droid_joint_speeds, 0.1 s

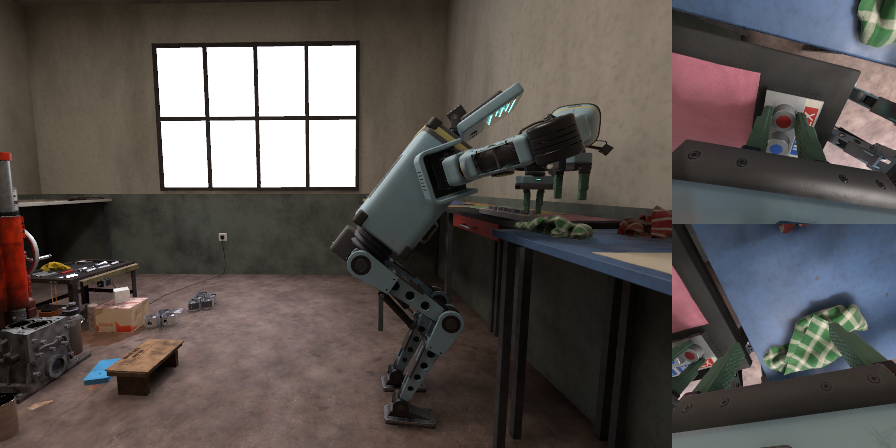R joints 147 65 -88 121 -72 102 -121, 432 -299 894, 0 0 -100, 0 -100 0, 110. L joints 134 -6 -84 89 97 -95 9, 414 -122 837, -1 0 -100, -100 -5 1, 29. Torso joints 233. Base. Camera -177 -1365 921, -9 99 -11, 100 9 0

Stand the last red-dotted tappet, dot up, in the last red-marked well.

[0.00, 0.00, 0.00, 0.00, 0.00, 0.00, 0.00, 0.00, 0.00, 0.00, 0.00, 0.00, 0.00, 0.00, 0.00, 0.77, 0.000, 0.000, 0.000, 0.00]
